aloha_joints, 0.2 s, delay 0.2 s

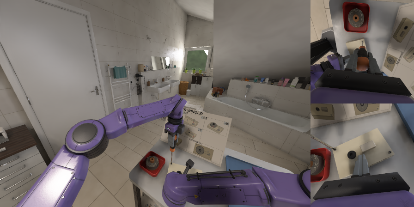R joints 107 18 69 116 24 108 86, 487 -41 56, 65 -21 -73, -32 -95 -1, 0. L joints 118 8 72 61 83 114 73, 568 27 207, 1 0 -100, 88 -47 1, 29. Torso joints 686. Base. Camera 137 21 590, 90 21 -38, 23 -97 0
[2.064, 0.144, 1.259, 1.057, 1.449, 1.981, 1.282, 0.31, 1.859, 0.322, 1.202, 2.030, 0.422, 1.879, 1.499, 0.00, 0.686, 0.000, 0.000, 0.000]

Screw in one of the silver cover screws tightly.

[2.067, 0.127, 1.229, 1.023, 1.480, 1.980, 0.121, 0.00, 1.840, 0.323, 1.198, 2.018, 0.428, 1.864, 1.497, 0.00, 0.685, 0.000, 0.000, 0.000]
